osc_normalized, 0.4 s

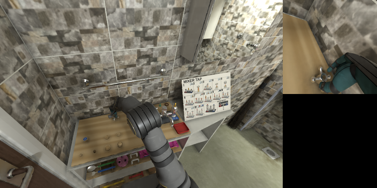R 581 181 48, 0 0 -100, 90 43 0, 18, tips 13 18 104, 13 61 105, 5 37 62. Camera 22 136 668, 75 -21 -63, -27 -96 0

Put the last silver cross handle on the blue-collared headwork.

[0.000, -0.004, -0.054, 0.000, 0.000, 0.000, 0.55, 0.000, 0.000, 0.000, 0.000, 0.000, 0.000, 0.000, 0.000, 0.000]
